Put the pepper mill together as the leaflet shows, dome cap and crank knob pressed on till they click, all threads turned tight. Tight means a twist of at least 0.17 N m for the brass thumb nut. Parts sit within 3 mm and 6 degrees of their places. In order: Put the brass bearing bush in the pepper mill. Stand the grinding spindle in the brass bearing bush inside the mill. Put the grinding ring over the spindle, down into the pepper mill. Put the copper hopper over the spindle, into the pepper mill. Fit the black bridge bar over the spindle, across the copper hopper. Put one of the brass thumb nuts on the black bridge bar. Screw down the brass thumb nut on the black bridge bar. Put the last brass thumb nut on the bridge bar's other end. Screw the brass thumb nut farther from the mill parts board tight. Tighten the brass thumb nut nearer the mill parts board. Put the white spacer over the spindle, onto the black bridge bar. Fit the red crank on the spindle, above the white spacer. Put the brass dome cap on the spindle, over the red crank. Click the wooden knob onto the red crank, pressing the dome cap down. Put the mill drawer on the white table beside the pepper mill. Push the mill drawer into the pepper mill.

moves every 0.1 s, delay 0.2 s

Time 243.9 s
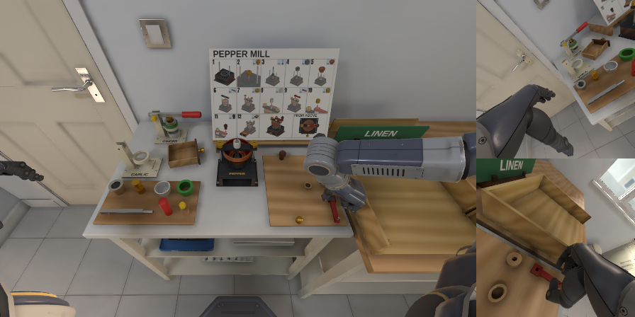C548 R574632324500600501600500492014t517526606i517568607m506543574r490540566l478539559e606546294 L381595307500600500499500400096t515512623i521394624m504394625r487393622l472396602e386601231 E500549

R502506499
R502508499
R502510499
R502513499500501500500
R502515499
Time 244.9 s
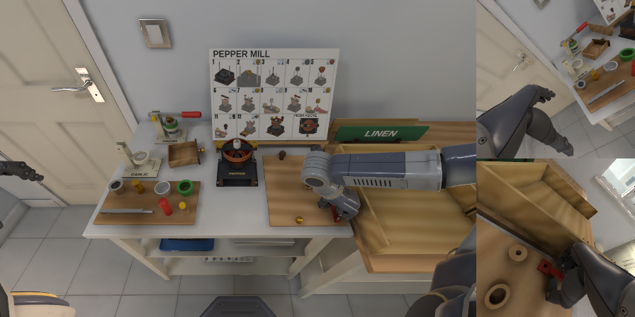C548 R575643324500600500600500491015t517526607i517568607m506543574r490540566l478539559e606554295 L381595307500600500499500400096t515512623i521394624m504394625r487393622l472396602e386601231 E500549

hold
Rt500505500i500496501
hold
R500501499i500495501
Ri500495500
Rt500501500i500495500
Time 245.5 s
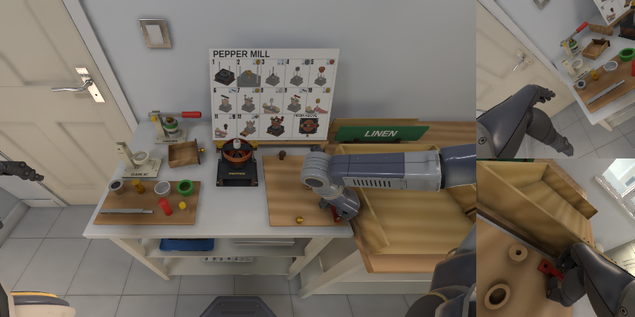C548 R575643324500600501600500491009t517530607i518564608m506543574r490540566l478539559e606554296 L381595307500600500499500400096t515512623i521394624m504394625r487393622l472396602e386601231 E500549

Rt500502500i500495500
Rt500503500i500495501
Rt500503500
Rt500500499i500499499
R500501499t501503497i501497497m500500498r500500498l501500499
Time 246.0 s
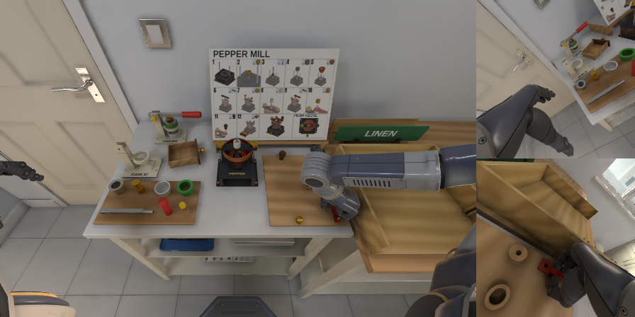C548 R575643324501600501600499491003t517533607i518559608m506543574r490540566l478539559e606554296 L381595307500600500499500400096t515512623i521394624m504394625r487393622l472396602e386601231 E500549

Rt501506496i501494496m500500497r500500497l501500497
R500500499t501507497m500500497r500500497
Ri501493497m500500497r500500497l501501497
R500501499m500500497r500500497
Rt500507497i501492497m500500497r500500497l501501498
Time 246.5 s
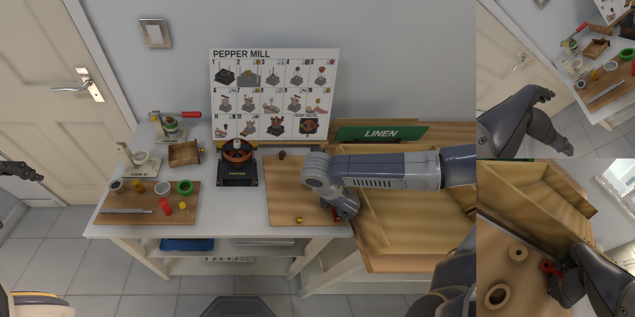C548 R575643324500600500600500491003t518533606i518559607m506543570r490540562l479539556e606554295 L381595307500600500499500400096t515512623i521394624m504394625r487393622l472396602e386601231 E500549

Rm500500497r500500497l500500498
hold
Rm500500497r500501497l500500498
hold
hold
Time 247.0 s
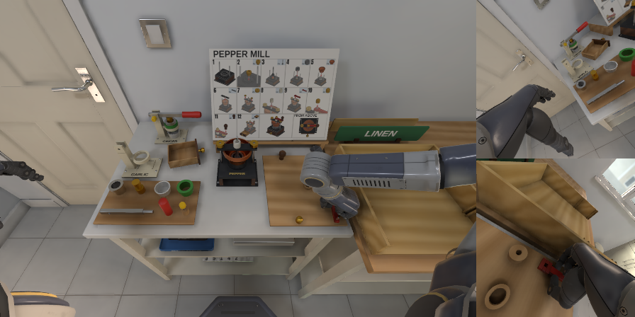C548 R575643324501600501600500491003t518533606i518558607m506543566r490540558l479540553e606554296 L381595307500600500499500400096t515512623i521394624m504394625r487393622l472396602e386601231 E500549

R500497499m500501498r499501499l500501499
R500493499
R501489499
R501488499m500501500r500502499l500501499
R500489499501498500500
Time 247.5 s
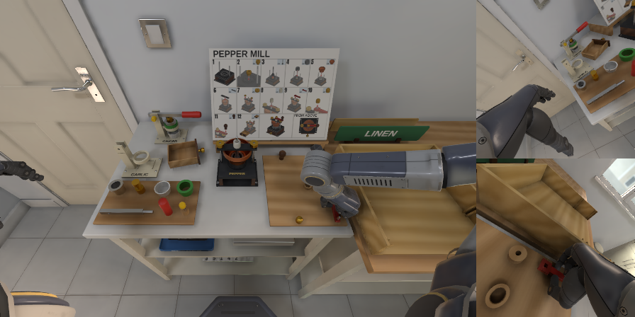C549 R575640324500600500600500491003t517533606i518558608m506544563r490542556l478541551e606552295 L381595307500600500499500400096t515512623i521394624m504394625r487393622l472396602e386601231 E500549

R498490500500495500500
R493488504500491500500
R487484508500487500500
R481480511500484500500e489483507
R476478513500482500500
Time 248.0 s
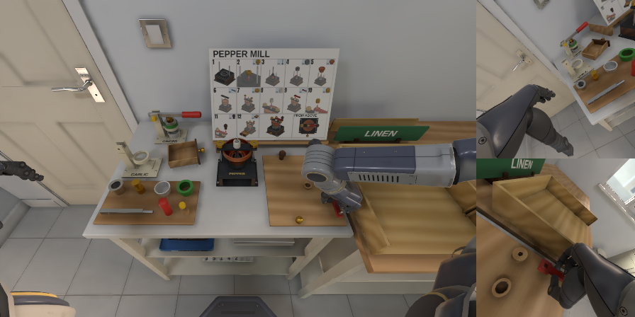C548 R572634326500600500600500504003t517533606i518558608m506545563r490543556l478542551e606548295 L381594307500600500499500400096t515512623i521394624m504394625r487393622l472396602e386601231 E500549

R472477515500482500500
R470476516501482500500
R469476517501483500500
R468476518500483500500e484486509
R468477519500482501500e482486508
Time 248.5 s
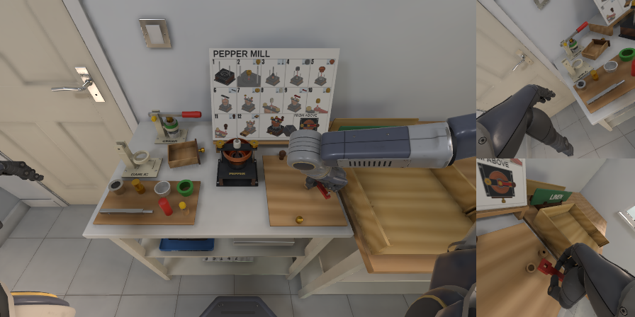C548 R556621335500600501593499537003t517533606i518558608m506545563r490543556l478542551e598540300 L381594307500600500499500400096t515512623i521394624m504394625r487393622l472396602e386601231 E500549

R467477519500482501500e484489507
R467477518500482500500e484491507
R468478518501482500500e484493507
R468478519501483500500e485493506
R468479518500483501500e485495506
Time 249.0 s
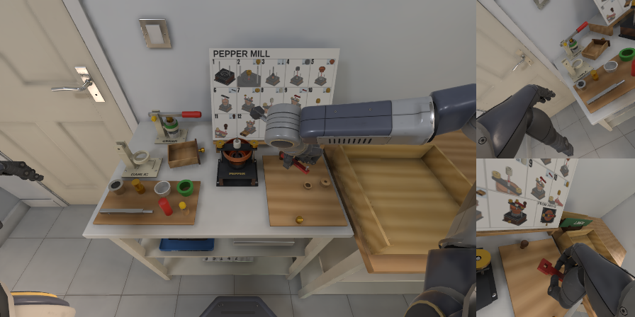C549 R538609346500600500575500566003t517533606i518558608m506545563r490543556l478542551e589534304 L381595307500600500499500400096t515512623i521394624m504394625r487393622l472396602e387601231 E500549

R469480517500482501500e486495505
R470481517501482500500e489503507
R471483517501482500500e492511508
R473485516500483501500
R477488513500483501500
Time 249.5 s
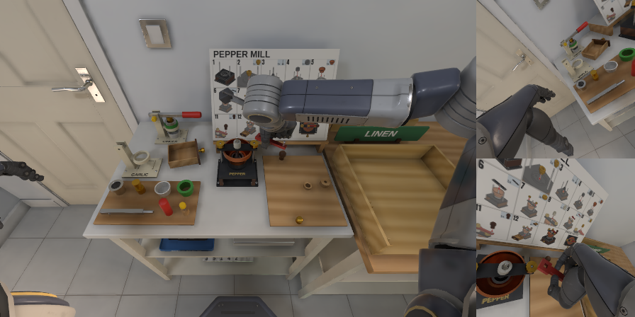C548 R520598357500600500548500588003t517533606i518558608m506545563r490543556l478542551e582535308 L381595307500600500499500400096t515512623i521394624m504394625r487393622l472396602e387601231 E500549

R481492511501483500500
R487497507501486500500
R494501503501491501500
R499506500501495501500
R501510499
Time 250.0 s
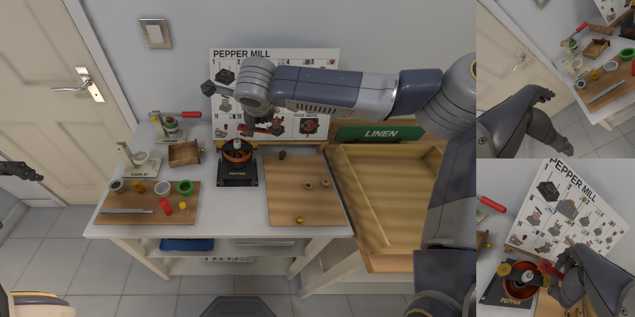C549 R511595362499600500523500597003t517533606i518558608m506545563r490543556l478542551e580537309 L381595306500600500499500400096t515512623i521394624m504394625r487393622l472396602e387601231 E500549

R501508499500500500500
hold
R501499498
Rt501506497i502492495
R501499498
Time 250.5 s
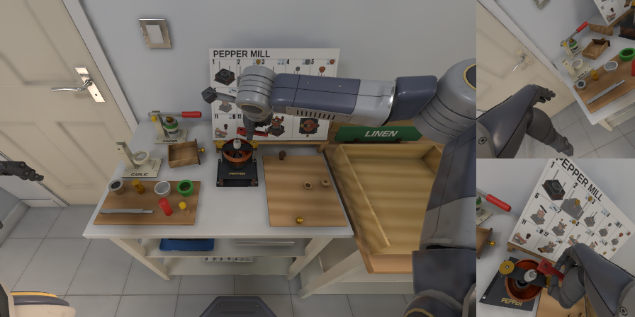C549 R511599362499600500521500598003t517533606i518558608m506545563r490543556l478542551e580539310 L381595306500600500499500400096t515512623i521394624m504394625r487393622l472396602e387601231 E500549

R498500496
R495501493501500500500e494496501
R494501492
R495500492501501500500
hold
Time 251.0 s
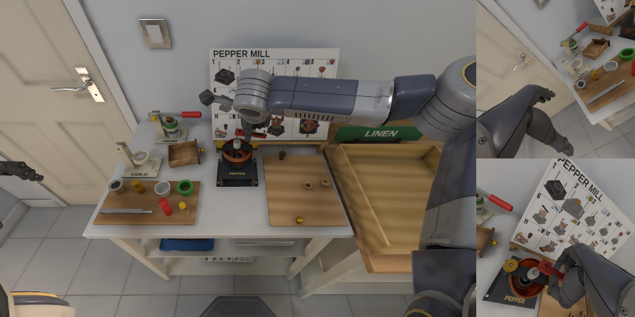C549 R509599360499600501521499598003t518533606i519558608m506545563r490543556l478542551e579537310 L381595306500600500499500400096t515512623i521394624m504394625r487393622l472396602e387601231 E500549

hold
R501499499
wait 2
R501500499
R501502499
R501504499501500500500
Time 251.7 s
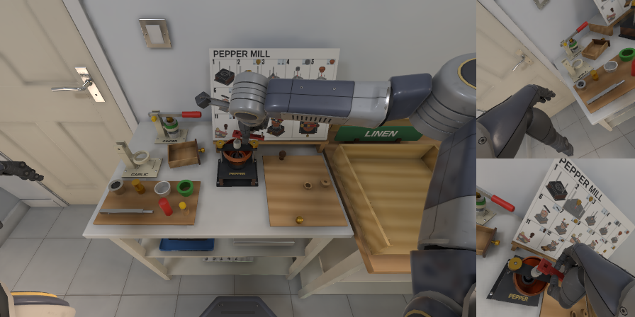C549 R508599359499600502522498597003t518533606i519558608m506545563r490543556l478542551e578537310 L381595306500600500499500400096t515512623i521394624m504394625r487393622l472396602e387601231 E500549

R501504499
R501504499
R501505499
hold
hold
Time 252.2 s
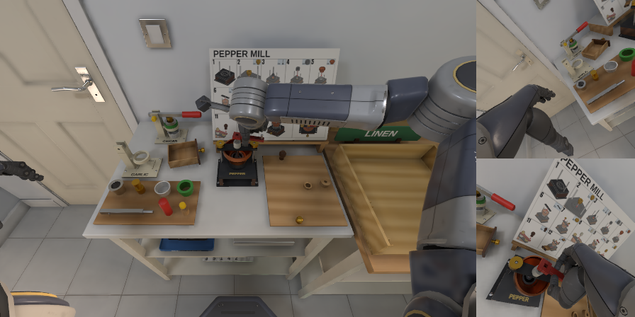C549 R508602359500600502522498597003t518533606i519558608m506545563r490543556l478542551e578539311 L381595306500600500499500400096t515512623i521394624m504394625r487393622l472396602e387601231 E500549

hold
R501500499500499500500
R502501499500497500500
R502501500500495500500
R501500501500494500500
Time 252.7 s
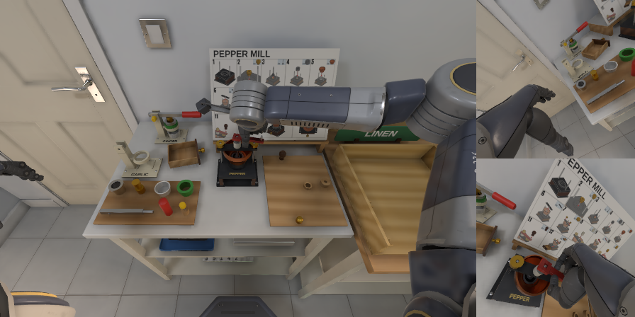C549 R508603359500600502520498598003t518533606i519558608m506545563r490543556l478542551e578539311 L381595306500600500499500400096t515512623i521394624m504394625r487393622l472396602e387601231 E500549

R501500501500493500500
R501500501500493500500
R501500500500494500500
R501500500500494501500
R501500501500493501500e507500497
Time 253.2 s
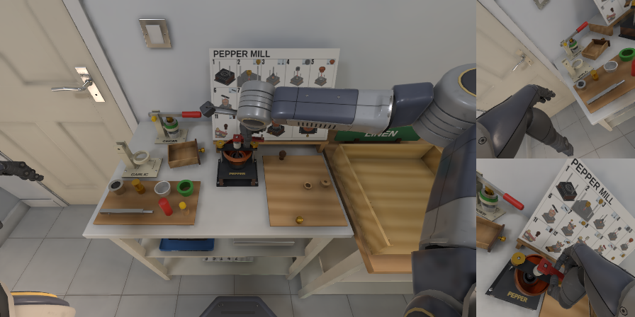C549 R508603360500600502508498600003t518533606i519558608m506545563r490543556l478542551e581541310 L381595306500600500499500400096t515512623i521394624m504394625r487393622l472396602e387601231 E500549

R501500501500493500500
R501500500501493500500
R501500500501493500500
R501500501500493500500
R501500501500494500500
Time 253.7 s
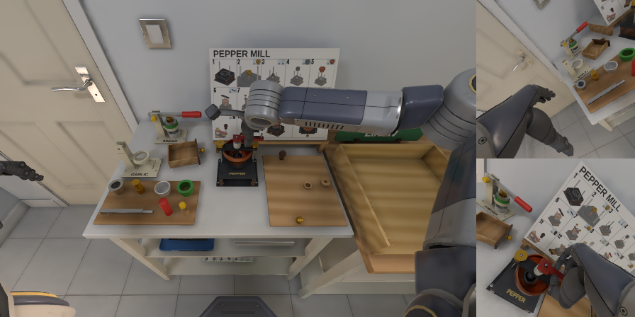C549 R508604361499600502495498600003t518533606i519558608m506545563r490543556l478542551e585541309 L381594306500600500499500400096t515512623i521394624m504394625r487393622l472396602e387601231 E500549

R501501501500495500500
R501501500500495500500
R501500499
hold
hold
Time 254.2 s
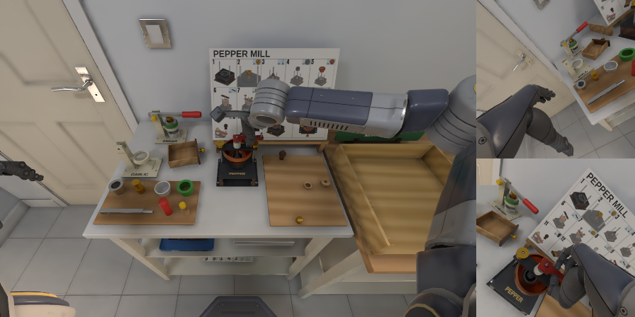C548 R508604362499600502486498599003t518533606i519558608m506545563r490543556l478542551e587543308 L381594306500600500499500400096t515512623i521394624m504394625r487393622l472396602e387601231 E500549

hold
hold
R501500498500501500500
R501501498500502501500
R501501497500503501500
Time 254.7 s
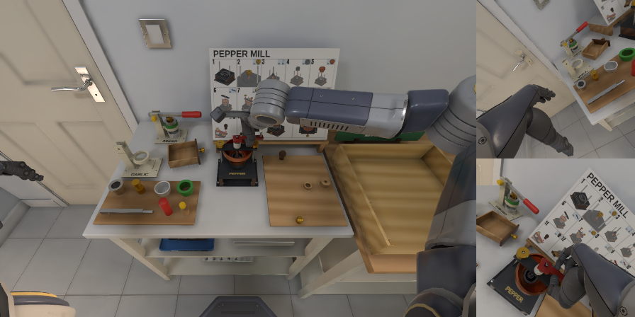C549 R508604362499600502486498599003t518533606i519558608m506545563r490543556l478542551e586543308 L381594306500600500499500400096t515512623i521394624m504394625r487393622l472396602e387601231 E500549

R501501497501503500500
R501501498501503500500
R501500498
R501500498500501500500
hold
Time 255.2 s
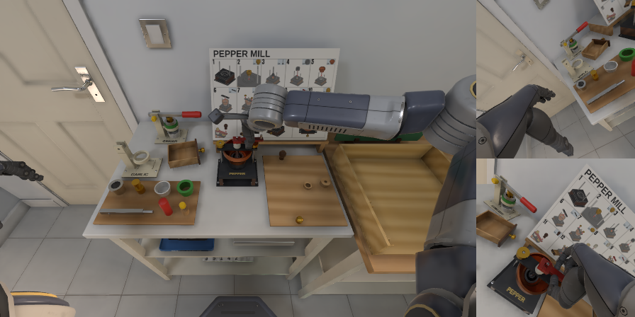C549 R508605361499600503491497600003t518533606i519558608m506545563r490543556l478542551e586543308 L381594306500600500499500400096t515512623i521394624m504394625r487393622l472396602e387601231 E500549

hold
hold
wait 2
Rt500503499i500496498
Rt501500500i500499500
Rt500498500i500501500
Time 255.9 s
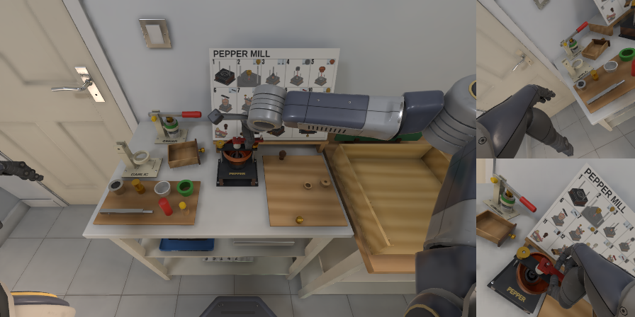C549 R508605361499600503491497600003t518533606i519558608m506545563r490543556l478542551e586543308 L381594306500600500499500400096t515512623i521394624m504394625r487393622l472396602e387601231 E500549

Rt500497501i500503500
Rt500496500i500504500
Rt499494500i499507500m500499503r500499502l500499501
Rt499497499m500499507r500496504l501498505
Rm500498507r500499505l500499504
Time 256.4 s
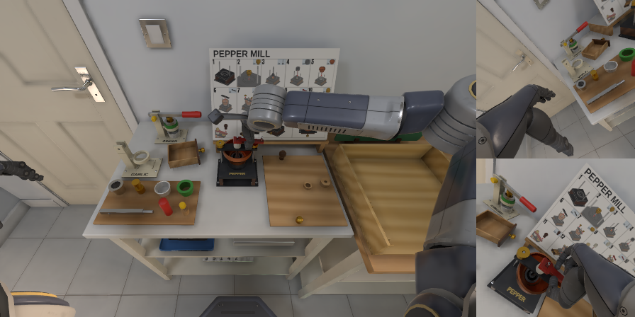C549 R508605361499600503491497600009t518529607i519562608m506545563r490543556l478542551e586543309 L381594306500600500499500400096t515512623i521394624m504394625r487393622l472396602e387601231 E500549

Rm500500506r500499503l501498504
Rm500500504r500501504l501499504
R501494499m500500503l501499504e500495499
R501485499r500500503e499490498
R501480499m500500501r500500502e500489497
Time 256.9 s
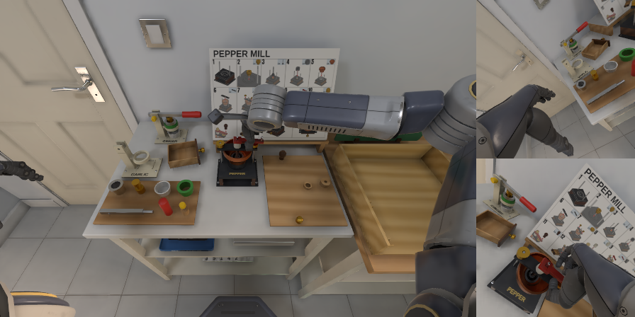C549 R508605361499600502491497600013t517527606i518567608m506544573r490541563l479539557e586542308 L381594306500600500499500400096t515512623i521394624m504394625r487393622l472396602e387601231 E500549

R502480498
R506485493r500499501
R511494486499499500500r500499501
R518504478
R525512470500498500500e525501484
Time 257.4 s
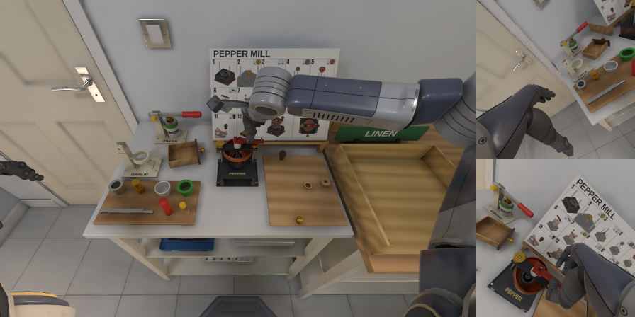C549 R509596359499600503491497600013t517527606i518567608m506544574r490541565l479539559e588538306 L381595306500600500499500400096t515512623i521394624m504394625r487393622l472396602e387601231 E500549

R528517465500498500500e529505481
R529519463499498500500e531519481
R529520464e531522479
R528521465499498500500e529515475
R528523465e528511472
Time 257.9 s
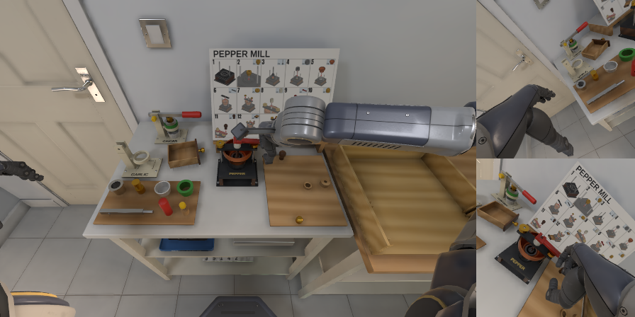C548 R523605342499600502488498599013t517527606i518567608m506544574r490540566l479539559e605544295 L381595307500600500499500400096t515512623i521394624m504394625r487393622l472396602e387601231 E500549

R528523464499499500500e527511469
R528524465499498499500e525511467
R528525466e524511464
R525525468499499500500e521512463
R522525471499498500500
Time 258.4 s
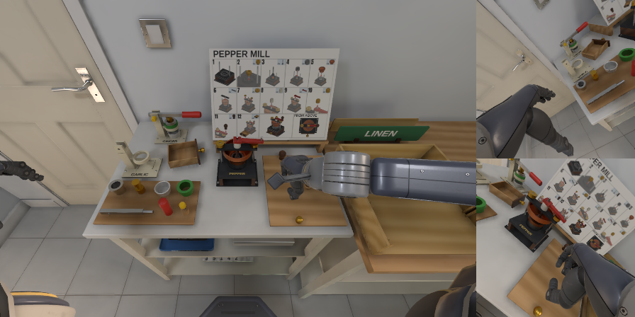C548 R538618323499600500485499599013t517527606i518567608m506544574r490540566l479539559e619550277 L381595307500600500499500400096t515512623i521394624m504394625r487393622l472396602e386601231 E500549

R516522479
R509517488
R504511494
hold
hold
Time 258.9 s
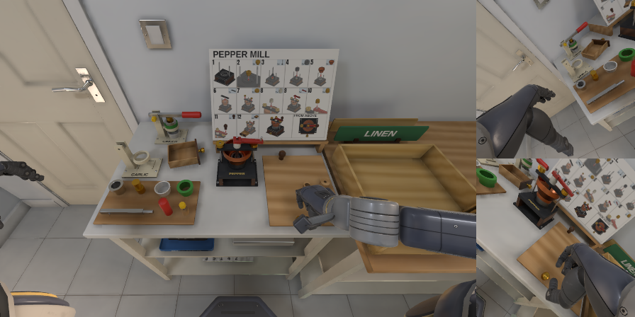C548 R546629312499600500483500599013t517527606i518567608m506544574r490540566l479539559e625557264 L381595307500600500499500400096t515512623i521394624m504394625r487393622l472396602e386601231 E500549

hold
R501500499500499500500
Rt500497504i499504505m500500504
Rt500488514i500516515m499504522
Rt501474517i501530516m498527543
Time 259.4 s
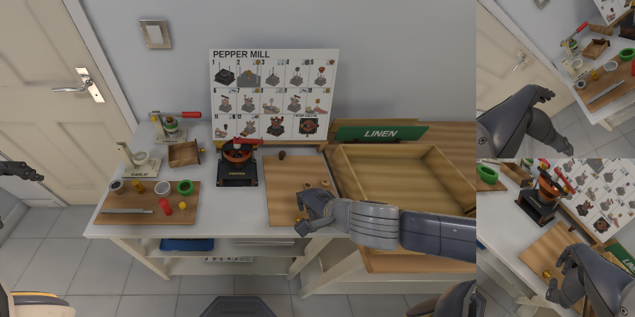C548 R546630312499600499482500598014t517526607i517568610m506543575r490540566l479539559e625557264 L381595307500600500499500400096t515512623i521394624m504394625r487393622l472396602e386601231 E500549

Rt499469511i506531508m499552543
Rt499474503i506517501m501555525
R500499499t497486499i505508499m502536506
Rm501516500
hold
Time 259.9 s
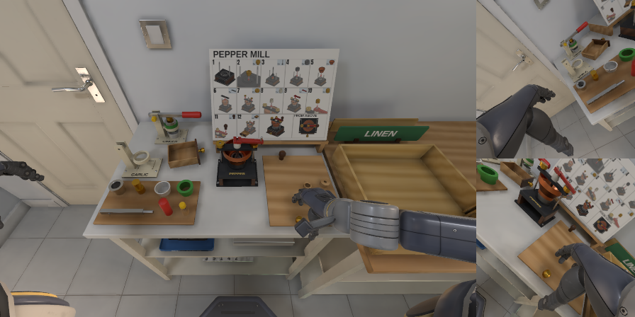C548 R546630312499600499482501598096t516489623i523604625m506601626r490540566l479539559e625557264 L381595307500600500499500400096t515512623i521394624m504394625r487393622l472396602e386601231 E500549

hold
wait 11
R500502501t500509501i500493501m500496500
R500503502t500517501i500485501m500488500
R500503502t500515501i500486501m500488500
R500504501t500513500i500489500m500488500
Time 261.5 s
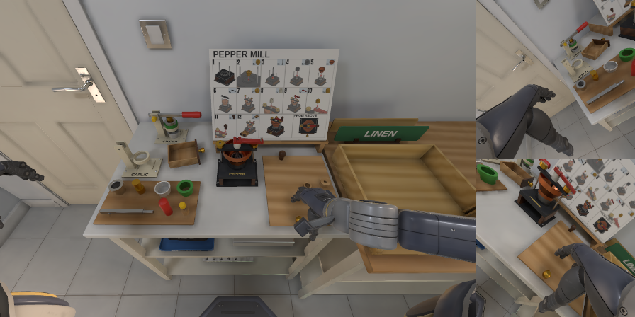C548 R546631312499600499482501598087t515497624i524597626m506601625r490540566l479539559e625558264 L381595307500600500499500400096t515512623i521394624m504394625r487393622l472396602e386601231 E500549

R500504501t500514500i500489500m500488500
R500503502t500514500i500490500m500488500
R500503502t500513500i500489500m500488500
R500504501i500489500m500488500
R500504501t500501500i500494500m500490500
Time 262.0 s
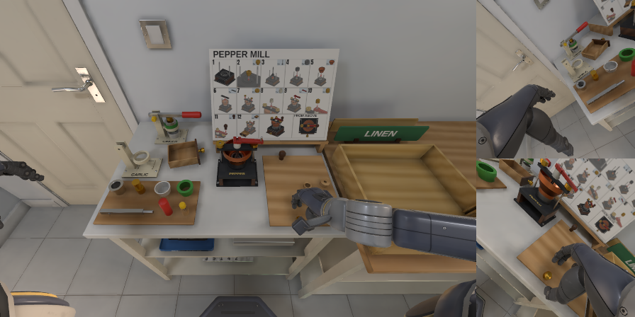C548 R546633314499600499482501598046t515519624i524579626m506581625r490540566l479539559e624560265 L381595307500600500499500400096t515512623i521394624m504394625r487393622l472396602e386601231 E500549

R500504501t500501500i500496500m500495500
R500504500t501503499i500496499m500498499
R500504499t502516497i499491498m500494498r500500498l500501499
R501504499t500503499i500498499m500498499r500500501l500501500
R501504499t499496501i500503501m501500501r500500501l500500501e499502501
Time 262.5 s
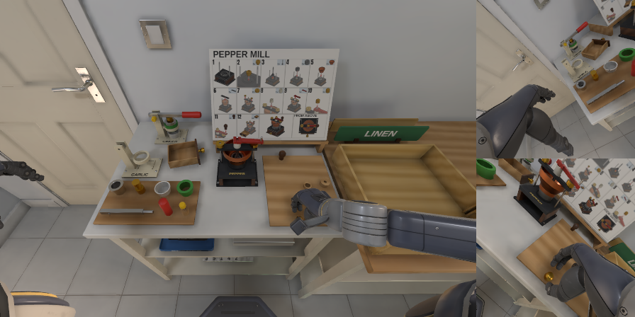C548 R546635314499600499482501598027t516527623i524568625m506570624r490540565l479539559e624562266 L381595307500600500499500400096t515512623i521394624m504394625r487393622l472396602e386601231 E500549

R500504499e499500503
R500504499e499502502
R501504499i500501500
R501504499
R500503499
